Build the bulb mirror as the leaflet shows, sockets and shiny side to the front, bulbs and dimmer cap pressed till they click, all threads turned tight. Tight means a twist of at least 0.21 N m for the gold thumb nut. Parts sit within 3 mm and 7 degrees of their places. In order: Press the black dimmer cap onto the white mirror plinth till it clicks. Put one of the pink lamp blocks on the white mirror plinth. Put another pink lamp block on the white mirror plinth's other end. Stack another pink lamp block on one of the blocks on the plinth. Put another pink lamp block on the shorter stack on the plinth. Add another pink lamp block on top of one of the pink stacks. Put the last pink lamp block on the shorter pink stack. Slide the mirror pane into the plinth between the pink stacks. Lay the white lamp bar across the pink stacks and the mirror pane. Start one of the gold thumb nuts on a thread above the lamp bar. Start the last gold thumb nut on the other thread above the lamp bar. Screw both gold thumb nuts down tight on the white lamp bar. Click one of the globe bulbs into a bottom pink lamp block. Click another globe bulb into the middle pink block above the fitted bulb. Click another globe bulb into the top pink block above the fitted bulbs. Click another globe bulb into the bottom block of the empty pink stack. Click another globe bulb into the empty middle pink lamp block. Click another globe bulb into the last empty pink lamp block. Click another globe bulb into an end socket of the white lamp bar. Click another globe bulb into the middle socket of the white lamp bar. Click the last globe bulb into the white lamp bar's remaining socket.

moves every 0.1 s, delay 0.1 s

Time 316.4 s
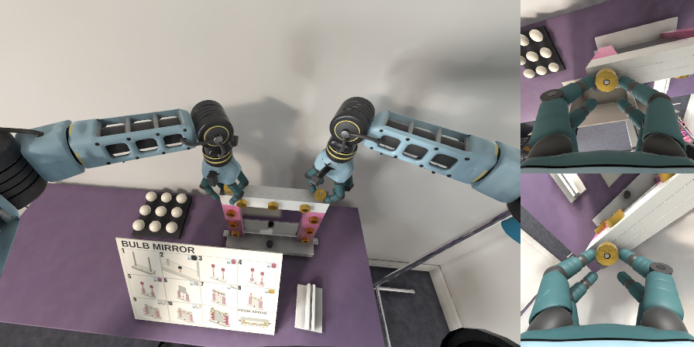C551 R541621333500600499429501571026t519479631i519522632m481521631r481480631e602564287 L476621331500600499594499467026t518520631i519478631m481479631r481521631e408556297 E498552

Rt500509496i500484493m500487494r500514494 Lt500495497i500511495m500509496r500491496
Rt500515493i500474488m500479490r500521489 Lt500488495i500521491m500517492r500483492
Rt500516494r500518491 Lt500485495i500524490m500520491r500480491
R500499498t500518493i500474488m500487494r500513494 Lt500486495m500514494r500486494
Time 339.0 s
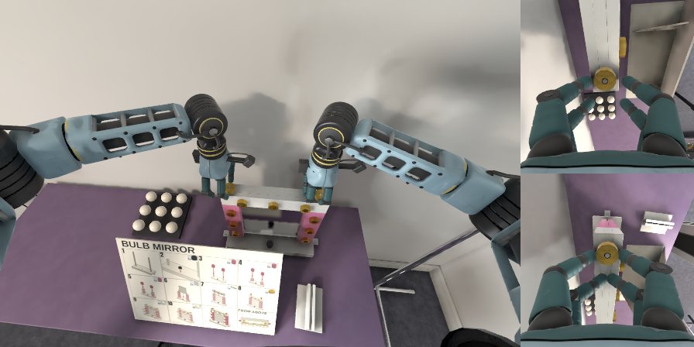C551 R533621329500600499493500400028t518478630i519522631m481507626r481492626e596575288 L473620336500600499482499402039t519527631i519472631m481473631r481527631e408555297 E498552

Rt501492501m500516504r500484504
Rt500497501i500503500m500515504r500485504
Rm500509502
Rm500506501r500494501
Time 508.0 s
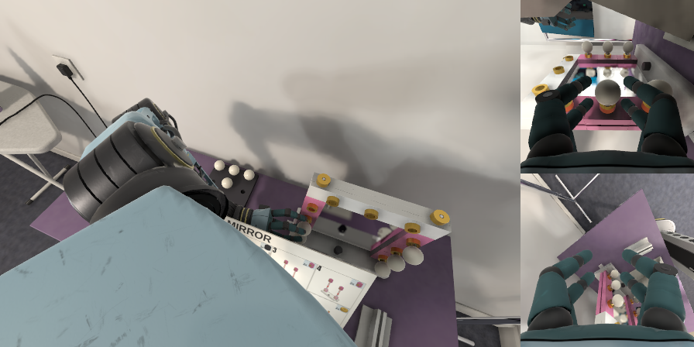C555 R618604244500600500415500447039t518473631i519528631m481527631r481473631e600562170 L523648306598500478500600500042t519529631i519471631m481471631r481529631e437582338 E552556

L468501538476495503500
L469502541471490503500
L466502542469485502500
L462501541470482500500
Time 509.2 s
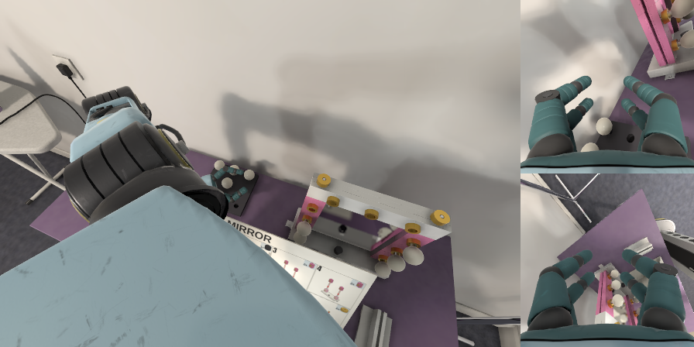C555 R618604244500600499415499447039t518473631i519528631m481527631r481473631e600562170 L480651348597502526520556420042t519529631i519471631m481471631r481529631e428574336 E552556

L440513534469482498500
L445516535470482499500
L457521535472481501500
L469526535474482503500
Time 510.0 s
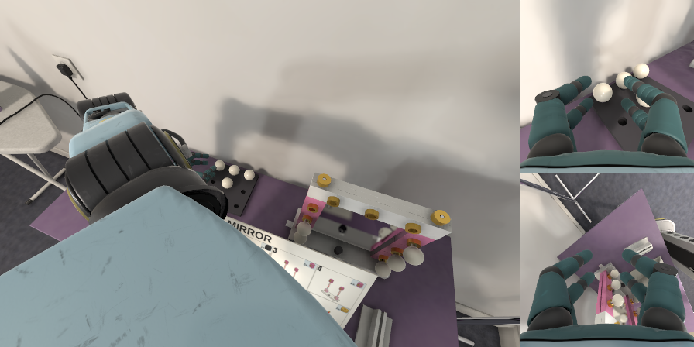C555 R618604244500600499415500447039t518473631i519528631m481527631r481473631e601562170 L451664372581529551553502415042t519529631i519471631m481471631r481529631e427575334 E552556

hold
hold
hold
hold
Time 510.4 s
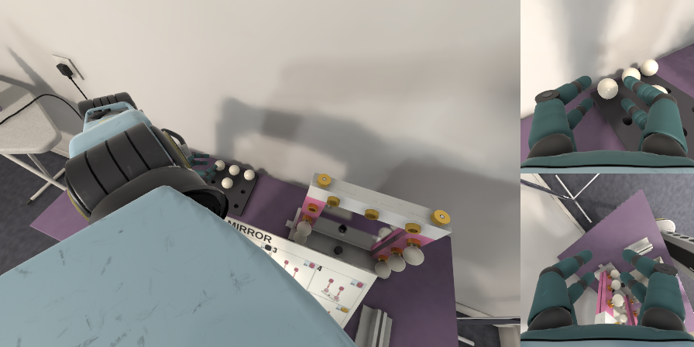C555 R618604244500600499415500447039t518473631i519528631m481527631r481473631e601562170 L451666374578533553556500417042t519529631i519471631m481471631r481529631e427575334 E552556

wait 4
L505504502502500498500
L511509506503500496500
L515512509504500495500
L516513509504500495500
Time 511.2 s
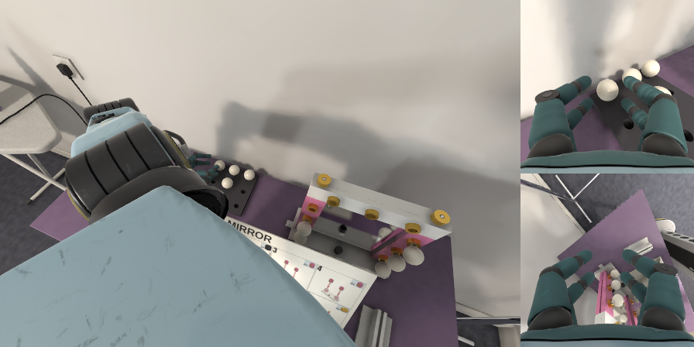C555 R618604244500600499415500447039t518473631i519528631m481527631r481473631e601562170 L454668375579530553556500417042t519529631i519471631m481471631r481529631e428578334 E552556

L514512508504500495500
L511510506503499496500
L507506503502499498500
hold
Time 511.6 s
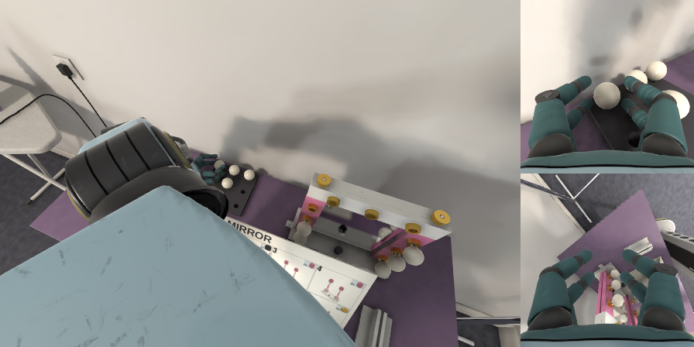C555 R618604244500600499415500447039t518473631i519528631m481527631r481473631e601562170 L458672378581523554556500417042t519529631i519471631m481471631r481529631e432587330 E552556

hold
hold
Lt500495500i500504500m500505500r500495500
hold
Lt500495500i500504500m500505500r500495500
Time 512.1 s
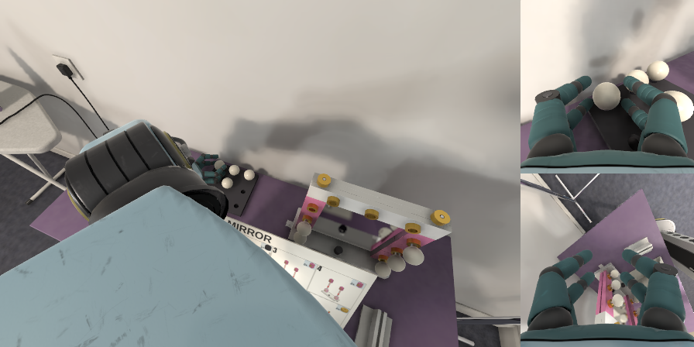C555 R618604244500600499415500447039t518473631i519528631m481527631r481473631e601562170 L459673378581523555556500417041t519528631i519472631m481472631r481529631e432588329 E552556

Lt500495500i500504500m500506500r500495500
Lt500495500i500504500m500505500r500495500
Lt500495500i500504500m500505500r500495500
Lt500495500i500504500m500506500r500495500
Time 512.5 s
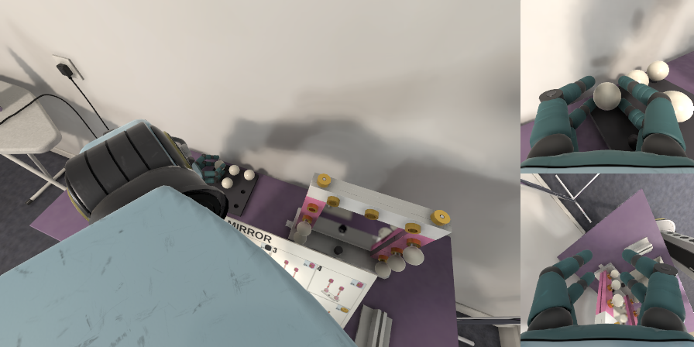C555 R618604244500600499415500447039t518473631i519528631m481527631r481473631e601562170 L459673378580523555556500417029t519521631i519477631m481478631r481522631e432588329 E552556

Lt500495500i500504501m500501500r500501500
Lt500495500i500504501r500501500
Lt500495500i500504500m500500499
Lt500495500i500506500
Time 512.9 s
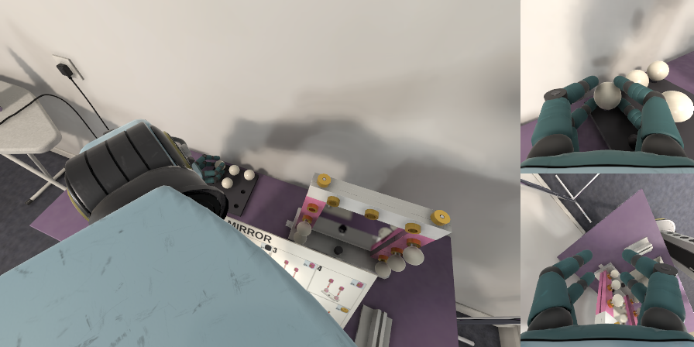C555 R618604244500600499415500447039t518473631i519528631m481527631r481473631e601562170 L459673378580523555556500417018t519515631i519481631m481479632r481522631e432588329 E552556

Lt500495500i500506500
Lt500494500i500505500
Lt500494500i500506500
Lt500493500i500506500
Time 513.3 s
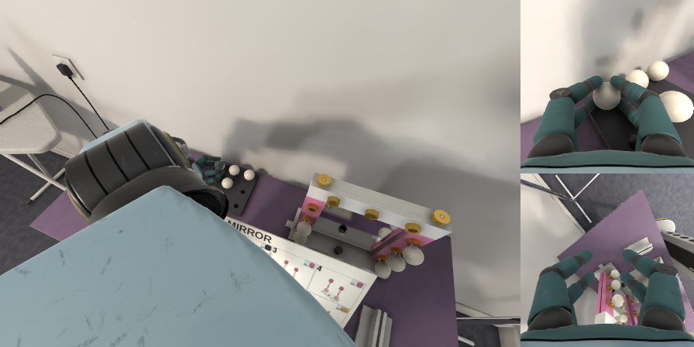C555 R618604244500600499415500447039t518473631i519528631m481527631r481473631e601562170 L459673378580523555556500417008t519511632i519486632m481478631r481522631e432588329 E552556

Lt500495499i500507500
Li500507499
Lt499495497i500506497m500505498r500494498
Lt499491495i500511494m500512496r500488496
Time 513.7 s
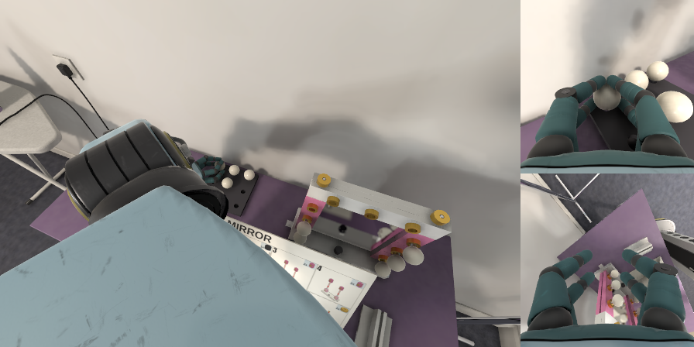C555 R618604244500600499415500447039t518473631i519528631m481527631r481473631e601562170 L459673378580523555556500417000t519506632i519491632m481478631r481523631e432588330 E552556

Lt499488494i500516491m500517494r500482494
Lm500517494
hold
hold
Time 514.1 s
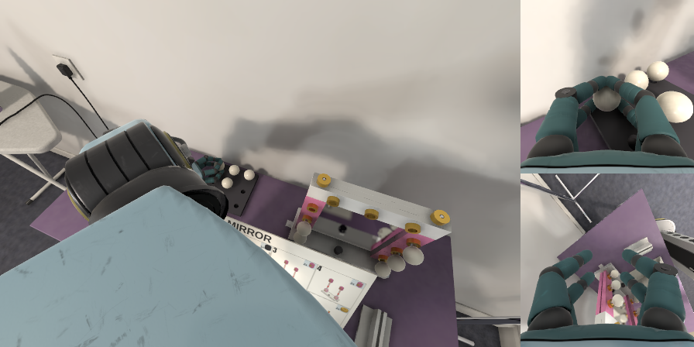C555 R618604244500600499415500447039t518473631i519528631m481527631r481473631e601562170 L459672378580523555556500417000t519504630i519493631m481479631r481520631e432588330 E552556

R500498499 L499498500e504501501
R500493499e500494501 L500493499e504496501
R499485499e500486501 L500485499e503488500
R499477499e500478501 L500477499t500493497i500510495m500512497r500489497e501479500
R499470498e501472501 L499469499e499471502
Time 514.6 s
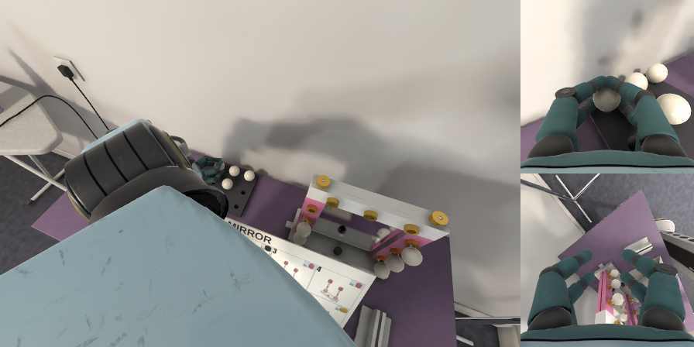C555 R618605243500600499415499447039t518473631i519528631m481527631r481473631e600562170 L459673378581523555556500417000t519504630i519493631m481479631r481520631e433589330 E552556

R500464498e501469501 L499464499e497464505
R500465499e501470501 L500465499e497464505
R500469499e501472501 L500469499e499470502
R499472499e500473501 L500471500e500473500
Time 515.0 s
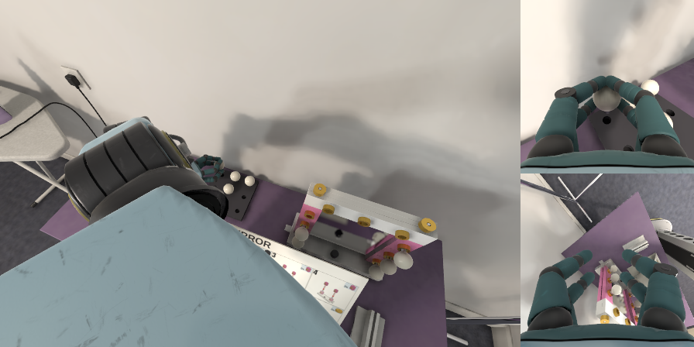C555 R618603243500600500415500447039t518473631i519528631m481527631r481473631e601561170 L459671378580523555556500417000t519504630i519492631m481479631r481520631e432586331 E552556

R499473499e500472500 L500472499e501474499
R499472499e500472500 L500472499e500474499
R500473498e500472500 L500472499e500474499
R500474498e500473500 L499473499e501476498
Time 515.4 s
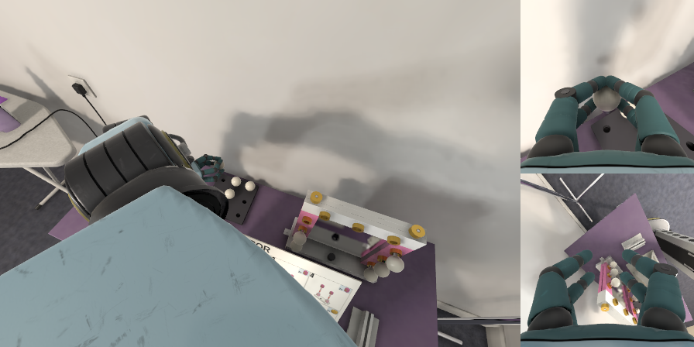C555 R618603244500600499415500447039t518473631i519528631m481527631r481473631e601562170 L459671378580523555556500417000t519504630i519492631m481479631r481520631e432587331 E552556

R500479498e500474500 L499478499e504482495
R500486499e500482500 L500486499
L500493499
hold
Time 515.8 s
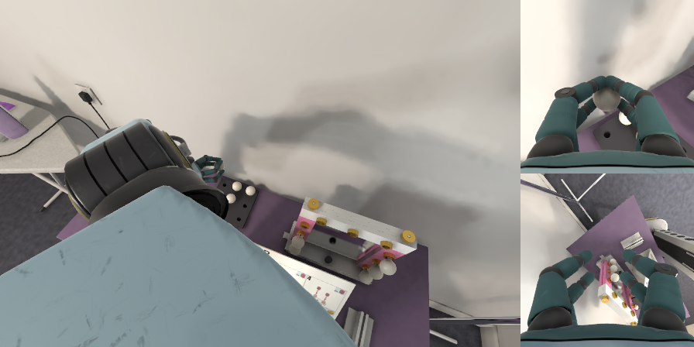C555 R618605244500600499415500447039t518473631i519528631m481527631r481473631e601562170 L459673378581523555556500417000t519504630i519492631m481479631r481520631e433589330 E552556

hold
hold
hold
B498496500
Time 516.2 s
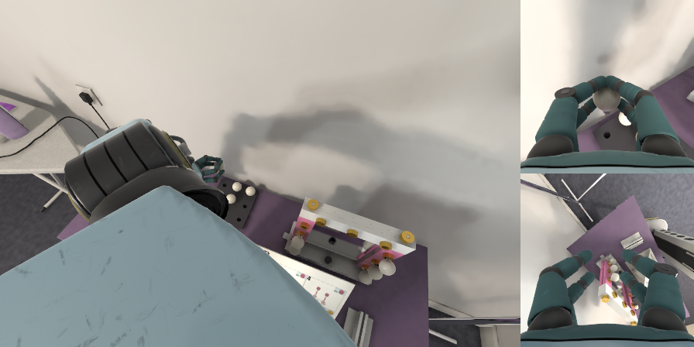C555 R618604244500600499415500447039t518473631i519528631m481527631r481473631e601562170 L459673378580523555556500417000t519504630i519492631m481479631r481520631e433588330 E552556

B493485500
B486471501
L501496494 B482460501
B480458500
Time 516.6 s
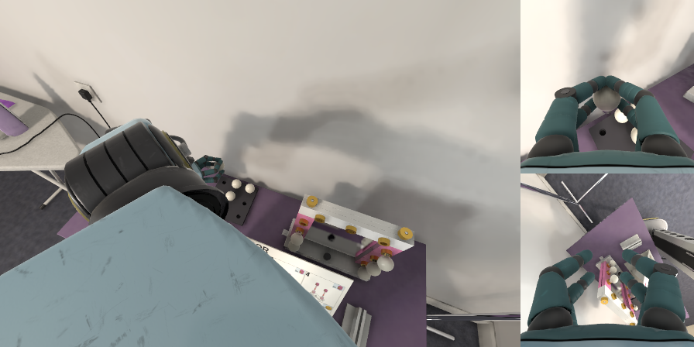C556 R618604242500600499415499447039t518473631i519528631m481527631r481473631e601561166 L459674376581523555556500417000t519504630i519492631m481479631r481520631e433588327 E552556

B483464500
B489478500
hold
hold
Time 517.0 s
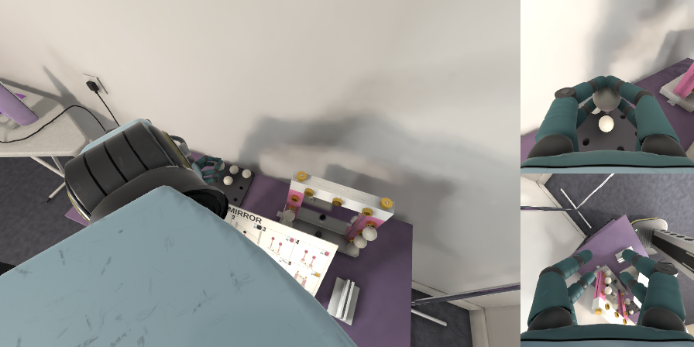C555 R618605244500600500415500447039t518473631i519528631m481527631r481473631e600562173 L458671380580522555556501417000t519504630i519492631m481479631r481520631e432589333 E552556

hold
hold
hold
hold
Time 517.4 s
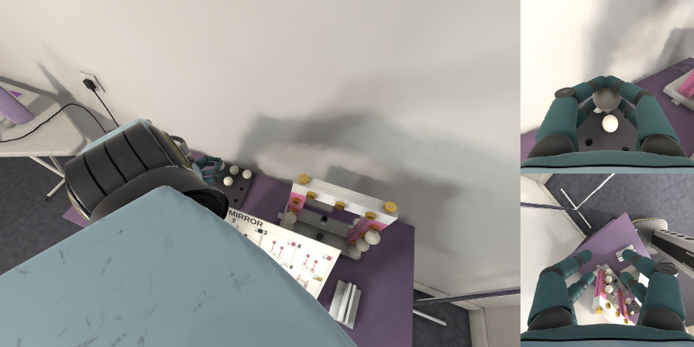C556 R618604243500600499415499447039t518473631i519528631m481527631r481473631e601562168 L459674377580523555556500417000t519504630i519492631m481479631r481520631e434588327 E552556

hold
hold
hold
hold
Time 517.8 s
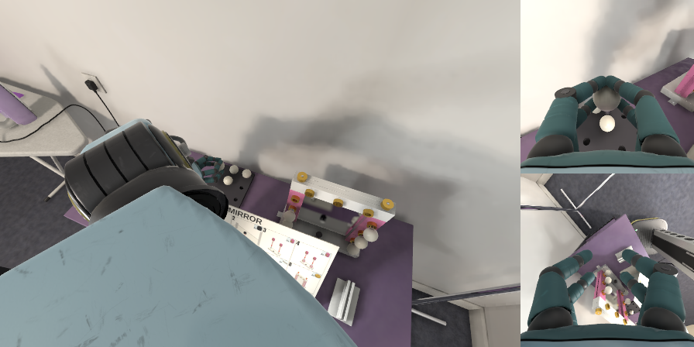C555 R618604244500600500415500447039t518473631i519528631m481527631r481473631e600562171 L459672379580523555556501417000t519504630i519492631m481479631r481520631e433588331 E552556

hold
hold
hold
hold
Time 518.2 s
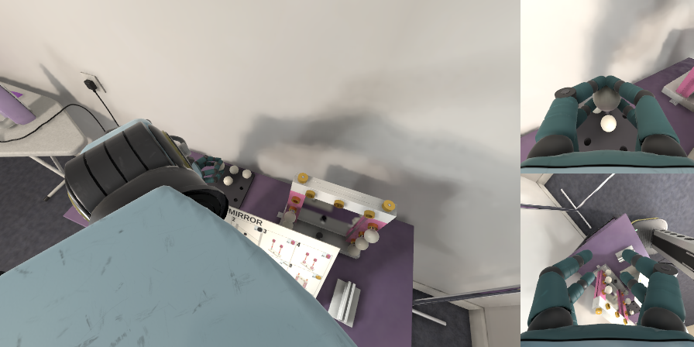C555 R618604243500600499415500447039t518473631i519528631m481527631r481473631e601562170 L459673378581523555556500417000t519504630i519492631m481479631r481520631e433588330 E552556

hold
hold
hold
L503496497505504503500
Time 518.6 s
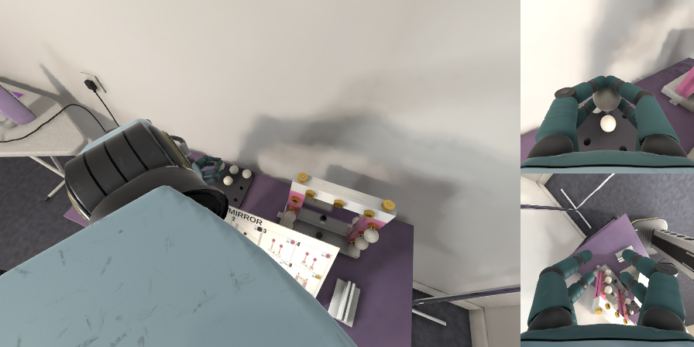C555 R618604244500600499415499447039t518473631i519528631m481527631r481473631e601562170 L459673378580523555556500417000t519504630i519492631m481479631r481520631e433588330 E552556

L507493494511507506500
L511489491518512509500
L514486489523515510500
L516484488527517511500i500512495m500513496r500488496
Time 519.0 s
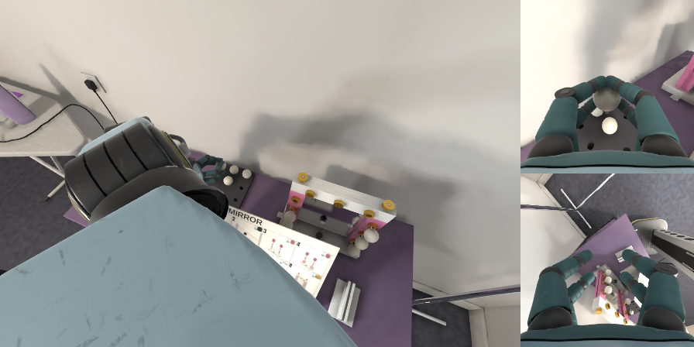C555 R618604244500600499415500447039t518473631i519528631m481527631r481473631e601562170 L460671377582522552552509415000t519504630i519492631m481479631r481520631e433587331 E552556

L517484488528518511500t499491496i500513494m500514495r500486495
L517483488529518510500i500515493m500516495r500484495
L517483488530517509500t499490495i500515492m500517494r500484494
L517482488530517509500
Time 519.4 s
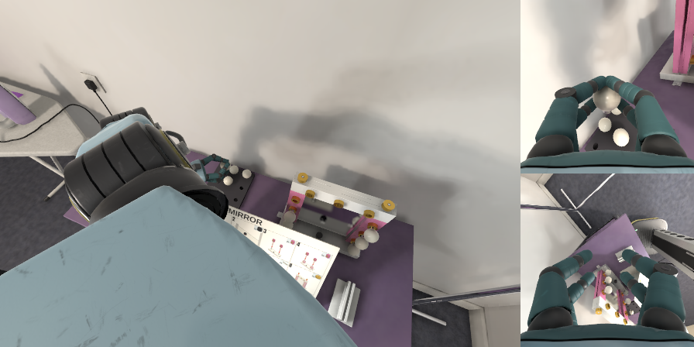C555 R618604244500600499415500447039t518473631i519528631m481527631r481473631e601562170 L466666373589518542531542415000t519504630i519492631m481479631r481520631e432583333 E552556

L519481488530518509500
L520479489528519510500
L523478490527521510500
L525476491525523511500
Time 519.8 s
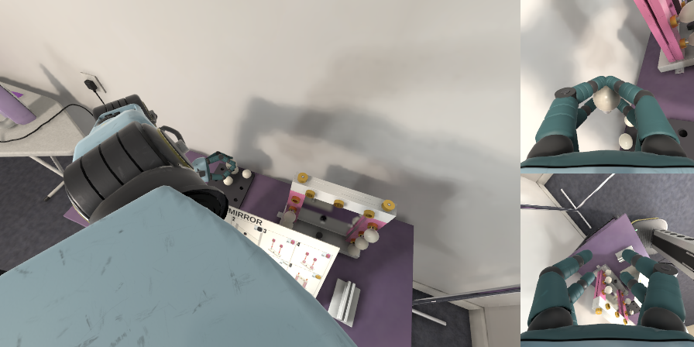C555 R618604244500600499415500447039t518473631i519528631m481527631r481473631e601562170 L473659369595516527506575434000t519504630i519492631m481479631r481520631e431577336 E552556

L526474492524524512500
L527473493522525513500
L527474492522525513500
L526477488522524514500
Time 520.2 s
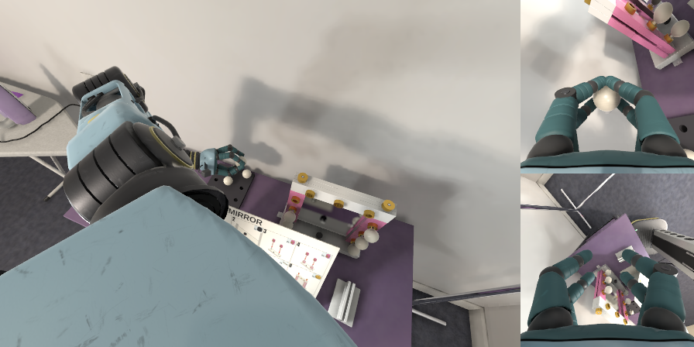C555 R618604243500600499415500447039t518473631i519528631m481527631r481473631e601562170 L482651365597524506480590461000t519504630i519492631m481479631r481520631e428565339 E552556

L524482483523521516500
L520490477524517519500
L516497472524512522500
L512503467524509525500
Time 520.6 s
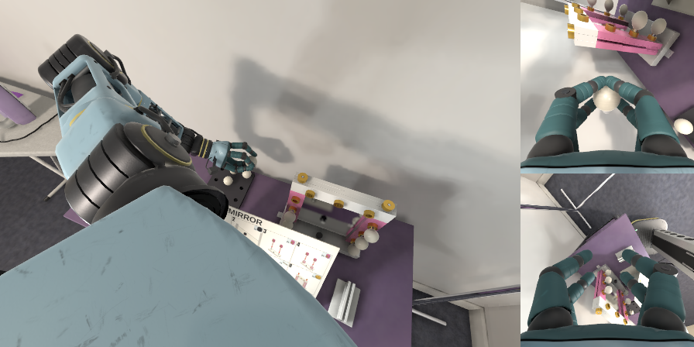C555 R618604243500600499415499447039t518473631i519528631m481527631r481473631e601562170 L491646360590542491457590494000t519504630i519492631m481479631r481520631e424552338 E552556

L510506465523508526500e488478489
L508508464521509527500e490487490
L509510464518510528500
L514511462515510528500
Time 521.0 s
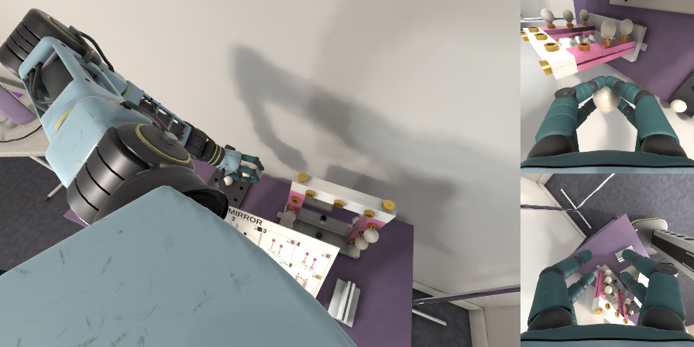C555 R618604244500600499415499447039t518473631i519528631m481527631r481473631e601562170 L495648349573568498434571523000t519504630i519492631m481479631r481520631e420544335 E552556

L520511460512509528500
L528509461507506524500
L532508462503502520500
L534507466501499515500
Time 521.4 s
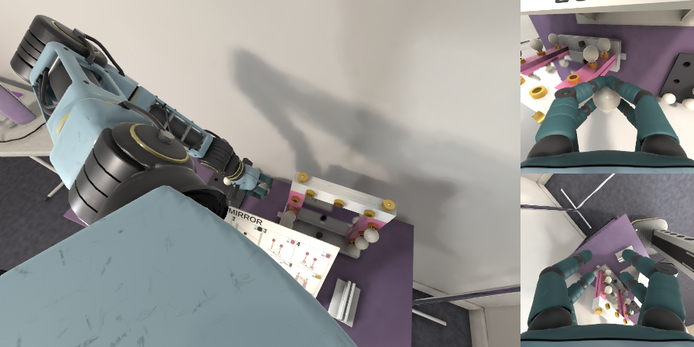C555 R618604244500600499415500447039t518473631i519528631m481527631r481473631e601562170 L499652338551586504420545539000t519504630i519492631m481479631r481520631e422548337 E552556

L534508469501497512500t500493497i500511495m500512496r500489496
L533509474501497508500
L530510480502497505500
L527511486503498502500t499493497
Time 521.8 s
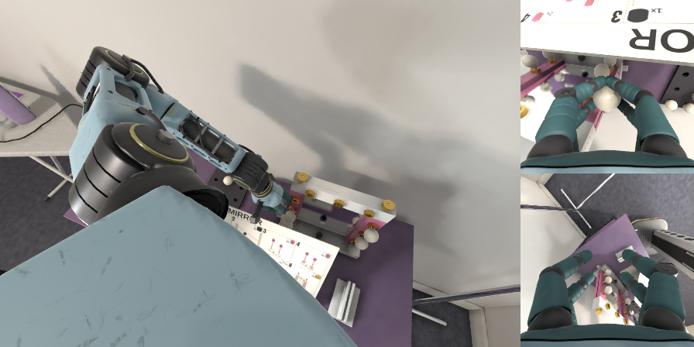C555 R618604243500600499415500447039t518473631i519528631m481527631r481473631e600562170 L512655325533594506412528539000t519504631i519492631m481479631r481520631e433562343 E552556

L522511490503498500500
L514508494r500489497
hold
hold
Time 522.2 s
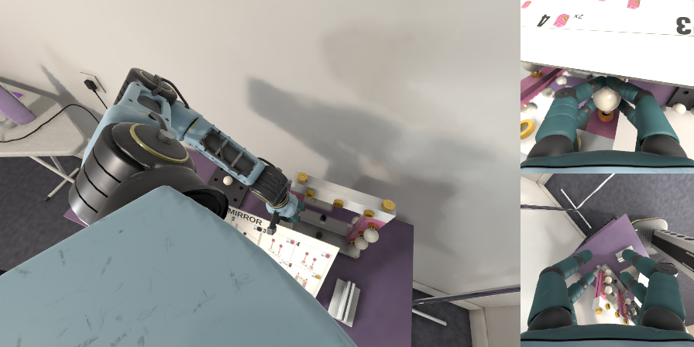C555 R618604243500600499415500447039t518473631i519528631m481527631r481473631e600562170 L520659321531594510411526538000t519504631i519492631m481479631r481520631e441571344 E552556

hold
hold
hold
L499500499501500500500
L499500500
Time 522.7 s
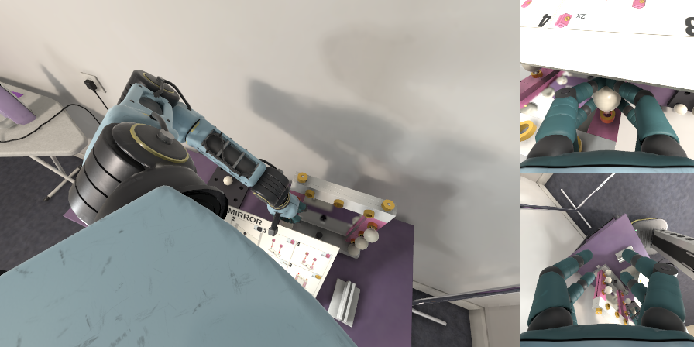C555 R618604243500600499415500447039t518473631i519528631m481527631r481473631e600562170 L521659321532594510411526538000t519504631i519492631m481479631r481520631e442572344 E552556

hold
hold
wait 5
L500500502501501499500
L501501504502501499500
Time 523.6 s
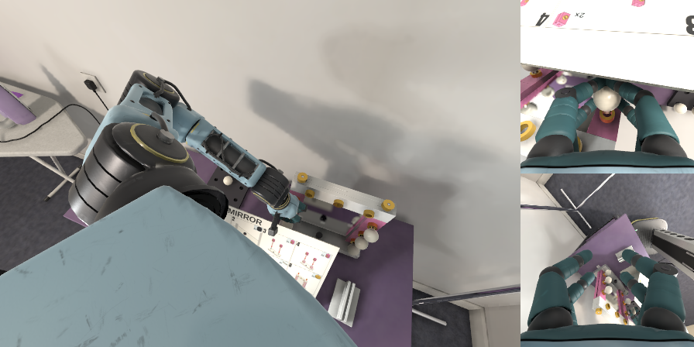C555 R618604243500600500415500447039t518473631i519528631m481527631r481473631e600562170 L521659321532594511411526538000t519504631i519492631m481479631r481520631e442572344 E552556

L502502507503501499500
L502501507
L501500505
hold
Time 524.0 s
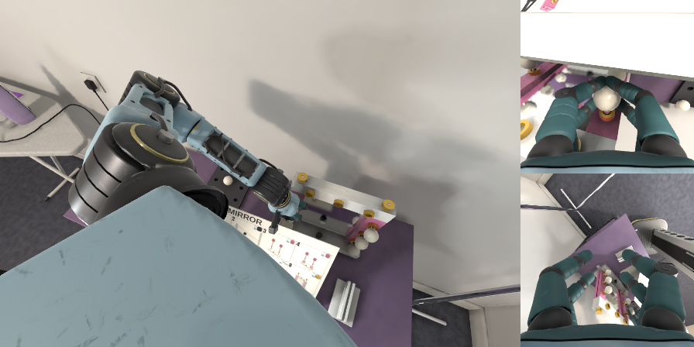C555 R618604243500600500415500447039t518473631i519528631m481527631r481473631e600562170 L522660324533594513412525540000t519504631i519492631m481479631r481520631e442572344 E552556

hold
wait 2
L501500502
L502500505
L503499507
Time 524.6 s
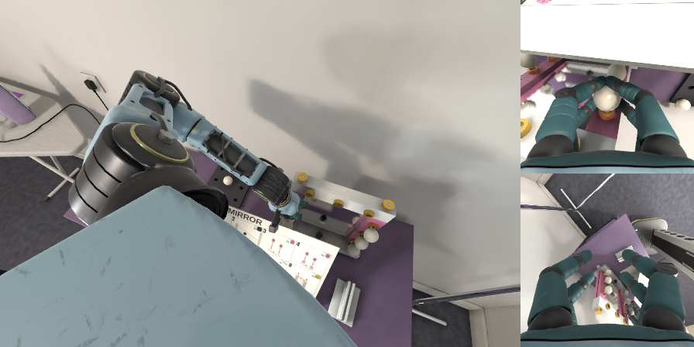C555 R618604243500600500415500447039t518473631i519528631m481527631r481473631e600562170 L522660324533594513412525540000t519504631i519492631m481479631r481520631e442572344 E552556

L502499507
L502499507
L503499508t499492496i500512494m500513496r500487496
L504500510t499491495i500514493m500515495r500485495
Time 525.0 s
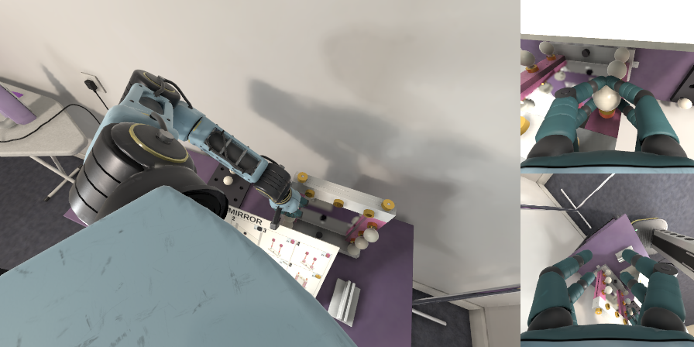C555 R618604244500600500415500447039t518473631i519528631m481527631r481473631e601562171 L523660326533594513412525540000t519504631i519492631m481480631r481520631e443572345 E552556

L505500512t499490495i500515492m500517494r500484494
L505500513
L505500514
hold
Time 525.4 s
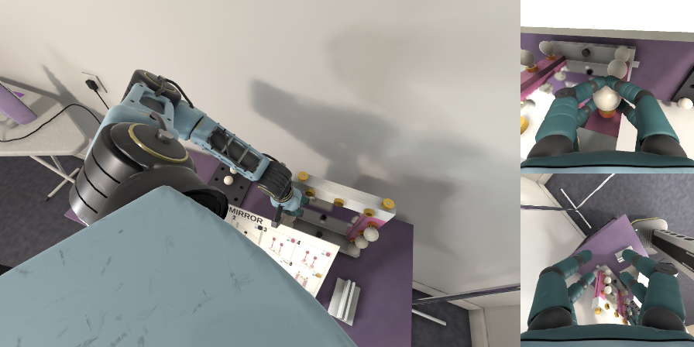C555 R618604244500600500415500447039t518473631i519528631m481527631r481473631e601562172 L524660328532594512412525540000t520504630i519492631m481480631r481520631e444572346 E552556

hold
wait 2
L503500509
L501499504
L499500500
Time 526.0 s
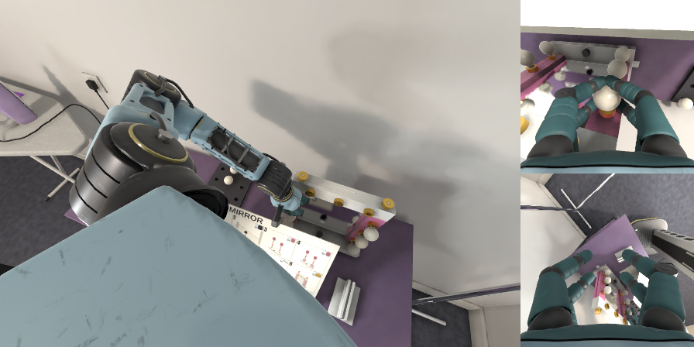C555 R618604244500600500415500447039t518473631i519528631m481527631r481473631e601562172 L524660328533594512412525540000t520504630i519492631m481480631r481520631e444572347 E552556

L498500497
L498499497
L498499497
hold
